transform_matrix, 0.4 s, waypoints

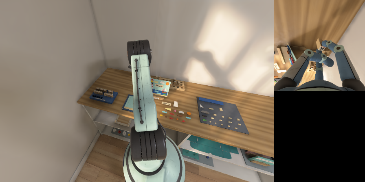R 185 -658 126, -7 -25 -96, -25 -93 26, 26, tips 0 28 102, 15 8 150, -15 8 150. Base. Head -73 46. Camera -8 133 728, 20 -67 -72, -96 -28 0
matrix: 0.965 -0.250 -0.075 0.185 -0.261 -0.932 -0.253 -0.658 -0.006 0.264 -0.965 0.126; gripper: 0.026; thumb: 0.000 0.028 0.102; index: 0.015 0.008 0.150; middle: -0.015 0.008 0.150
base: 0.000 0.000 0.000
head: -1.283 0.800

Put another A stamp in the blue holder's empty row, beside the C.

matrix: 0.972 0.227 0.057 0.286 0.234 -0.937 -0.258 -0.590 -0.005 0.265 -0.964 0.125; gripper: 0.011; index: 0.010 0.007 0.148; middle: -0.010 0.006 0.148
head: -1.281 0.800
